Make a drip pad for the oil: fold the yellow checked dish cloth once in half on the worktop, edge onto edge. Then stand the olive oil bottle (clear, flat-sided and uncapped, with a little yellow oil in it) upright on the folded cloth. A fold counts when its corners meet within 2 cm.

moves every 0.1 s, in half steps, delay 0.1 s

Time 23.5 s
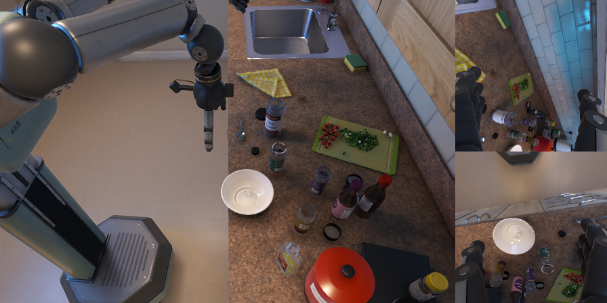C551 R488641390500600500508500600126t500425645i523574647m500574647r477574647e436554335 L521604512589544488537415463126t500576645i523426647m500426647r477426647e392609521

L542540551443462490500e550590456
L543544531443464490500e551582450
L546544515442468492500e555576443
L548548501441472494500e559568436
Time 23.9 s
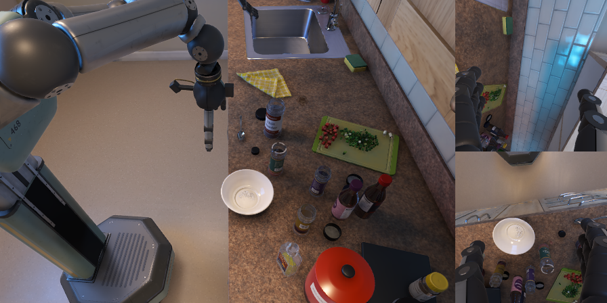C551 R488641390500600500508500600126t500425645i523574647m500574647r477574647e436554335 L531614525594534498534407514126t500576645i523426647m500426647r477426647e402629512

L549556487443474497500e559560429
L548562476442476500500e560552425
L549568472443474505500e561540424
L549572482438468514500e567522423
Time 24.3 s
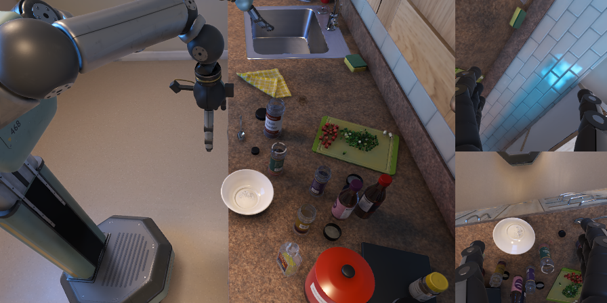C551 R488641389500600500508500600126t500425645i523574647m500574647r477574647e436554335 L543627525595532501525424559126t500576645i523426647m500426647r477426647e415642497

L542570499439462525500e574496429
L528562510446460531500e568476448
L512550510453464535500e557462466
L499540504459468536500e550456477
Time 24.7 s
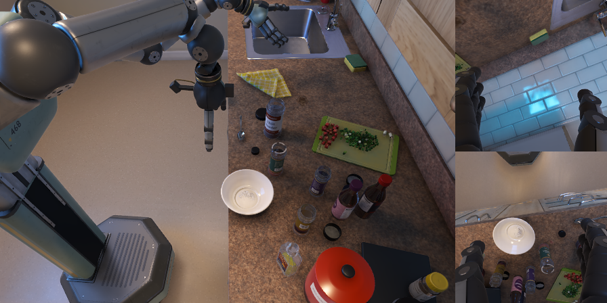C551 R488641390500600500508500600126t500425645i523574647m500574647r477574647e436554335 L551641525589546507515457589126t500576645i523426647m500426647r477426647e429643483

L491530495465472536500e546450486
L484522491468478535500e541448488
L478512490472482534500
L475506487476484533500
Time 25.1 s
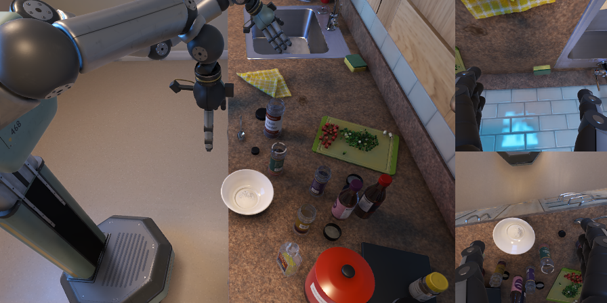C551 R488641390500600500508500600126t500425645i523574647m500574647r477574647e436554335 L551652525570571506500492600126t500576645i523426647m500426647r477426647e438634478

L472500488479486530500
L470496489480490526500
L470492488483492522500
L473492486486494519500
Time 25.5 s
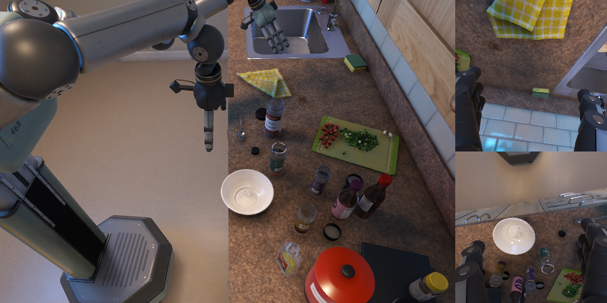C551 R488641390500600500508500600126t500425645i523574647m500574647r477574647e436554335 L546654523552585498489509599126t500576645i523426647m500426647r477426647e442625478

L477492487489496516500
L480492488492496512500
L484492489493498510500
L490494491
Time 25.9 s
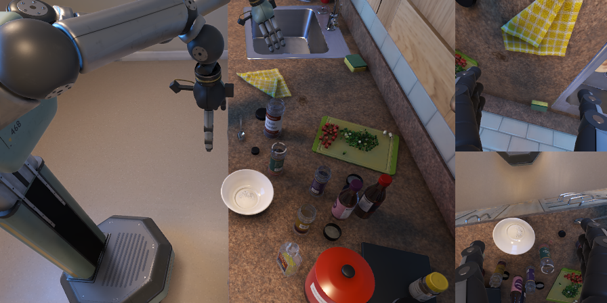C551 R488641390500600500508500600126t500425645i523574647m500574647r477574647e436554335 L541654521543590492484516597126t500576645i523426647m500426647r477426647e444620479

L493494496499500502500
hold
hold
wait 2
L493496494
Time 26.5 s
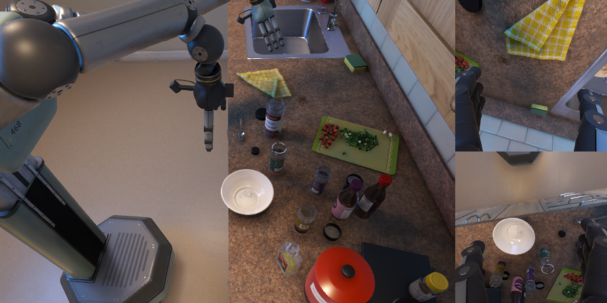C551 R488641390500600500508500600126t500425645i523574647m500574647r477574647e436554335 L540653520539592490483518597126t500576645i523426647m500426647r477426647e444618479

L490494493
hold
hold
hold
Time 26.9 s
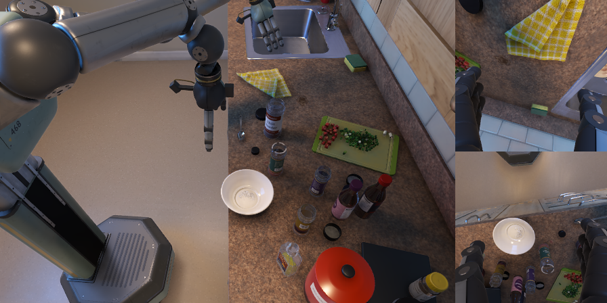C551 R488641390500600500508500600126t500425645i523574647m500574647r477574647e436554335 L539653519539592490483518597126t500576645i523426647m500426647r477426647e444619478

R497502497 L495500496
R497514497e502520507 L495510496e502512501
R497530497e500536508 L495526495e502528501
R497544497e502548509 L497542495e501538502
R498552499e504554507 L497550497e499540504
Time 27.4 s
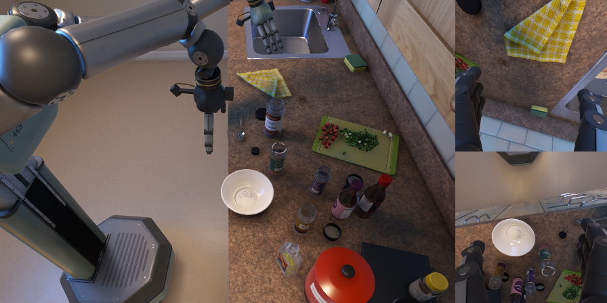C551 R488644389500600500508500600126t500425645i523574647m500574647r477574647e436558335 L539656519539592490483518597126t500576645i523426647m500426647r477426647e444623478

R496546499e505550505 L497546497e499538504
R494538498e500544506 L495538496e499534504
R495536496e500542506 L495534496e501534504
R497538497e500544508 L495536496e501534504
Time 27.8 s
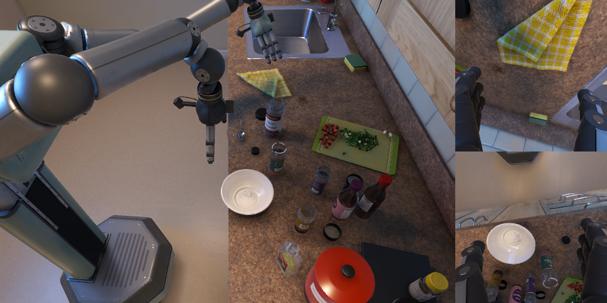C551 R488655390500600500508500600126t500425645i523574647m500574647r477574647e437567334 L540667519539592490483518597126t500576645i523426647m500426647r477426647e444633478

R497538497e500546508 L495536495e501534504
R497538497e500546508 L497536497e501534504
R497530497e498542508 L497528497e501532502
R499516498e497528510 L497514497e501518502
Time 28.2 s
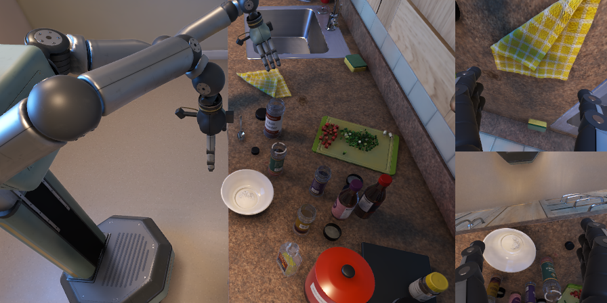C551 R488664390500600500508500600126t500425645i523574647m500574647r477574647e436576334 L539676519539592490483518597126t500576645i523426647m500426647r477426647e444642478

Le499502504
L495494496
hold
hold
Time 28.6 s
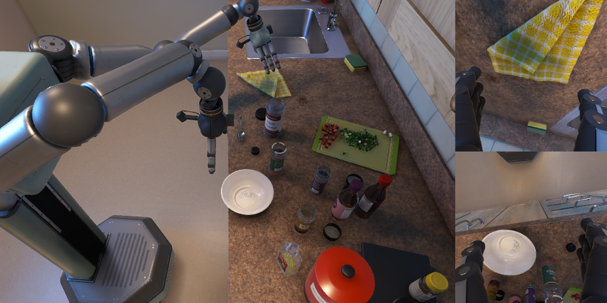C551 R488666390500600500508500600126t500425645i523574647m500574647r477574647e436579335 L539678519539592490483518597126t500576645i523426647m500426647r477426647e445645478

L499500496498498499500
L505504495495494496500t500496500i500504500m500504500r500504500
L512510495493490496500t500493500i500508500m500508500r500508500
L517514492489488495500t500490500i500510500m500510500r500510500
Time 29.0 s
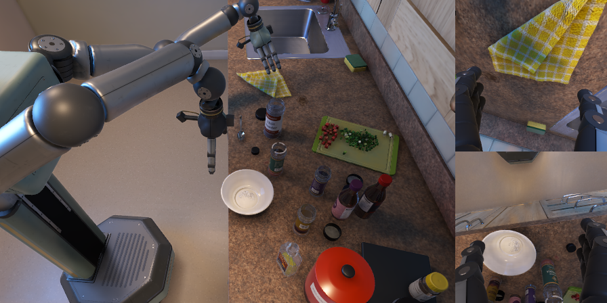C551 R488666390500600500508500600126t500425645i523574647m500574647r477574647e436579335 L540678519540591489481520596126t500575645i523427647m500427647r477427647e445645478

L521514491488488492500t500489500i500510500m500510500r500510500
L521516491488486492500t500491500i500510500m500510500r500510500
L521516491488486492500t500493500i500510500m500510500r500510500
L521516491488486492500t500494500i500510500m500510500r500510500
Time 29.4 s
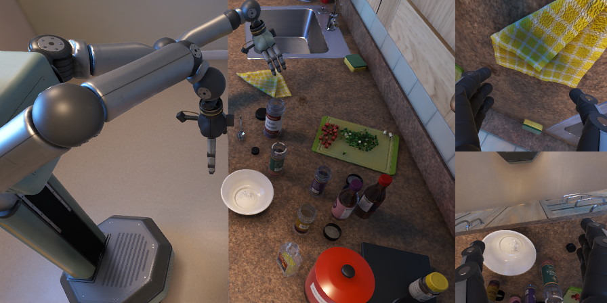C551 R488666390500600500508500600126t500425645i523574647m500574647r477574647e436579335 L545682518544588486475528593107t500564645i523439647m500439647r477439647e445643478

L519514493490486491500t500494500i500504500m500504500r500504500
L519514491490486491500t500493500i500504500m500504500r500504500
L522516489488488492500t500501500i500501500m500501500r500501500
L519512493488488492500t500494501i500507500m500507500r500507500
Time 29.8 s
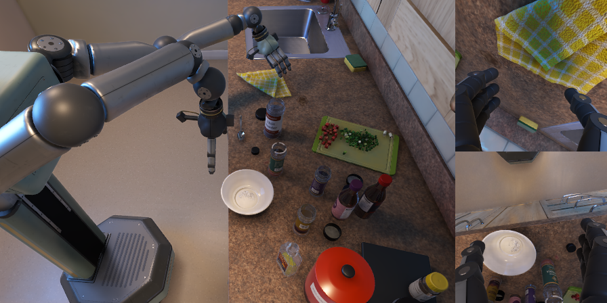C551 R488666390500600500508500600126t500425645i523574647m500574647r477574647e436579335 L551686517552584483466539586090t500556646i523448647m500448647r477448647e445641479

L512508493491490493500t500500499i500501500m500501500r500501500
L502504492497494497500t500496499
Lt500494499i500501500m500501500r500501500
Lt500498500i500499500m500499500r500499500
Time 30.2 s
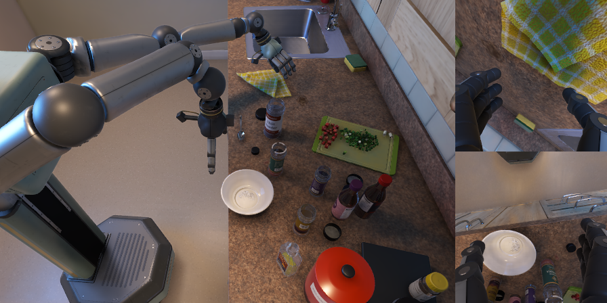C551 R488666390500600500508500600126t500425645i523574647m500574647r477574647e436579335 L556689517556580481462546580085t500554645i523451647m500451647r477451647e445634481

hold
Lt500501500
hold
L491500493
L490508493e501512496
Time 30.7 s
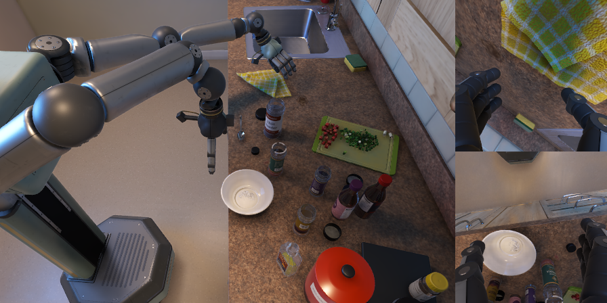C551 R488666390500600500508500600126t500425645i523574647m500574647r477574647e436579335 L556689517556581481462546580083t500552645i523451647m500451647r477451647e445634481

L490516491e503520490
L490520491498500499500e503518488
L490518491e500512492
L488516490e499512498
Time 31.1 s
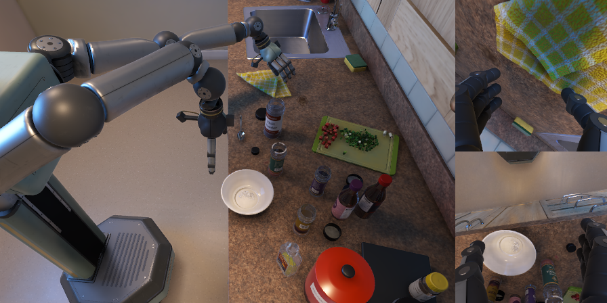C551 R488666390500600500508500600126t500425645i523574647m500574647r477574647e436579335 L555694516556580480462546580083t500552645i523451647m500451647r477451647e446638479

L490510493e498504499
Le500498500
L491502493
hold
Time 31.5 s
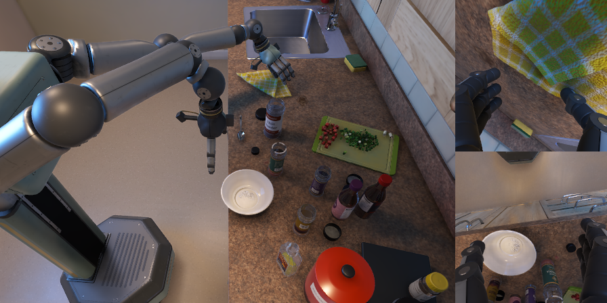C551 R488666389500600500508500600126t500425645i523574647m500574647r477574647e436579335 L555696516556580481462546580082t500551645i523451647m500451647r477451647e446639479

hold
R496498499 L489496489498500501500e500516492
L483492481497498503500t500502500e498538485
L477492471493498509500e498536477
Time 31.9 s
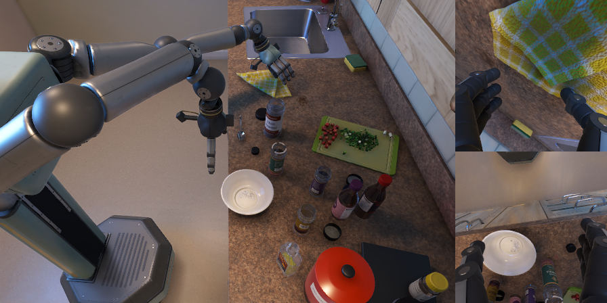C551 R488666390500600500508500600126t500425645i523574647m500574647r477574647e436579335 L555695515556581480461546580083t500551645i523451647m500451647r477451647e446641478

L470492465490498512500
L468490460490498514500
L467490462490496514500
L470490465492498512500
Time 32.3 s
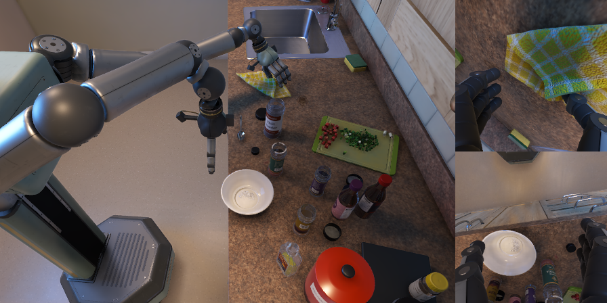C551 R488666390500600500508500600126t500425645i523574647m500574647r477574647e436579335 L550695509550584477456547577084t500552645i523451647m500451647r477451647e446650471

L475492472493500510500t500499500
L484494483496500507500
hold
hold
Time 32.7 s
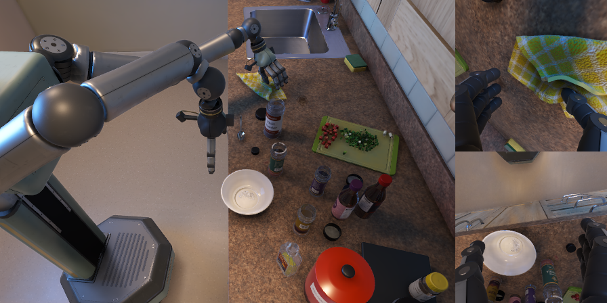C551 R488666390500600500508500600126t500425645i523574647m500574647r477574647e436579335 L545694504544586473452547574083t500552645i523451647m500451647r477451647e446654466

hold
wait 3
L499496498
hold
hold
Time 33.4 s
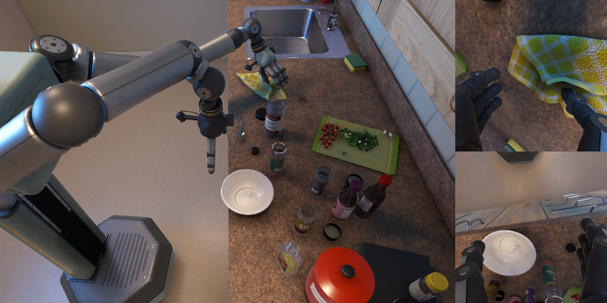C551 R488666390500600500508500600126t500425645i523574647m500574647r477574647e436579335 L546693504544586473452547574083t500552645i523451647m500451647r477451647e446653467

hold
L489486489499500502500
L479476478497498503500
L472474465496496507500
L466478457494494513500
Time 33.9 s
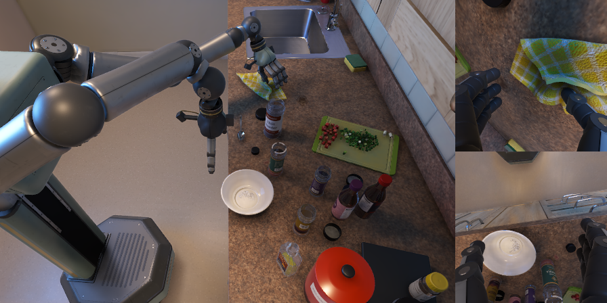C551 R488666390500600500508500600126t500425645i523574647m500574647r477574647e436579335 L544691502543586473451548573083t500552645i523451647m500451647r477451647e447655464

L463484452493492517500
L462492450493492517500
L462500450496492515500
L460508451498492516500
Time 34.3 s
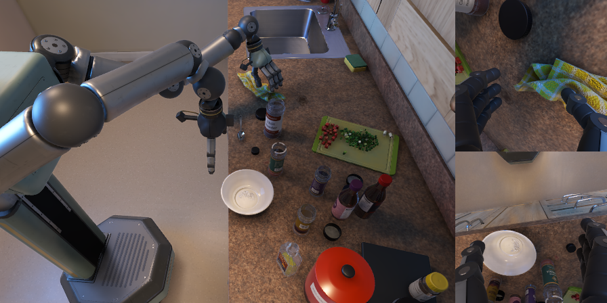C551 R488666390500600500508500600126t500425645i523574647m500574647r477574647e436579335 L537688492535589471442545568083t500552645i523451647m500451647r477451647e446661456

L460510451498494516500
L463504452498494514500
L476476468503492505500
L488446490509496496500
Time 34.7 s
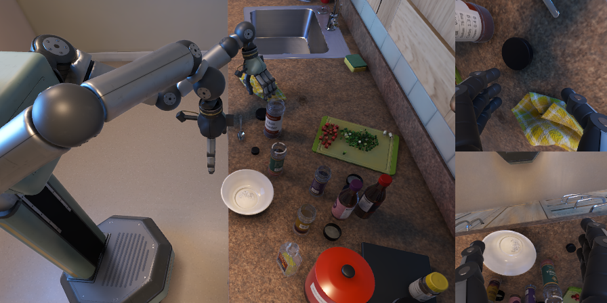C551 R488666390500600500508500600126t500425645i523574647m500574647r477574647e436579335 L529691482527592471434540563083t500552645i523451647m500451647r477451647e444668448

L494442521516508494500
L497454547520518495500
L495472561521524500500
L497482563522528502500
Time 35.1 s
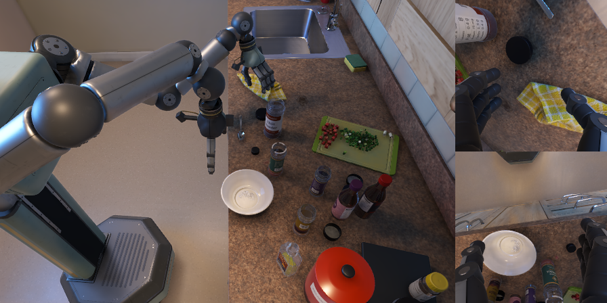C551 R488666389500600500508500600126t500425645i523574647m500574647r477574647e436579335 L527680486529594480438534570083t500552645i523451647m500451647r477451647e444666450

L497486563522530504500
L495486561520528503500
L496488551518524503500
L496492536514518502500
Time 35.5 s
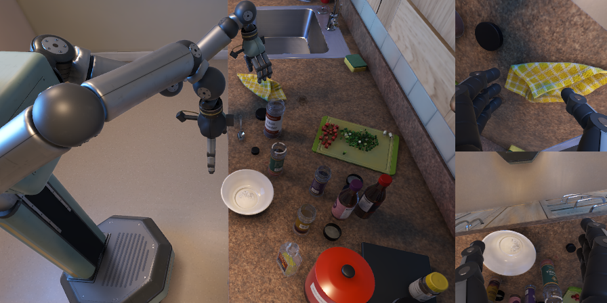C551 R488666390500600500508500600126t500425645i523574647m500574647r477574647e436579335 L527678500523597489454520586083t500552645i523451647m500451647r477451647e446659461

L497496518
L497496503502502499500
hold
hold
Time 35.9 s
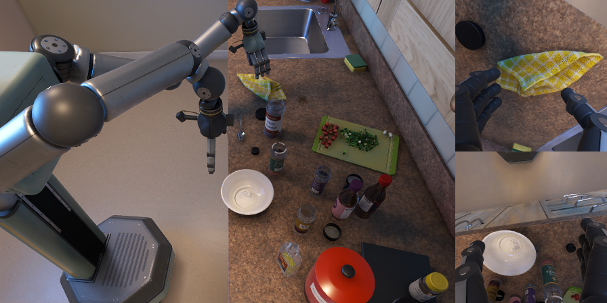C551 R488666390500600500508500600126t500425645i523574647m500574647r477574647e436579335 L527677506521598494461514591083t500552645i523451647m500451647r477451647e446657465

L510502503495500495500
L525508507489502489500
L538512513482502483500
L545516517481502480500
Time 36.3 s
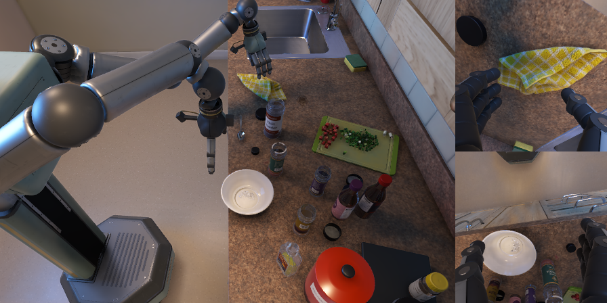C551 R488666390500600500508500600126t500425645i523574647m500574647r477574647e436579335 L530678506525596490462519591083t500552645i523451647m500451647r477451647e446656465

L539512515482502483500
L527508508487502486500
L512502503
hold
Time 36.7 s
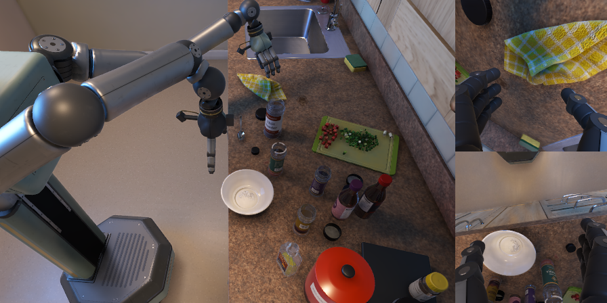C551 R488666390500600500508500600126t500425645i523574647m500574647r477574647e436579335 L539681510536591477467535588083t500552645i523451647m500451647r477451647e447649471

hold
hold
hold
L497496497
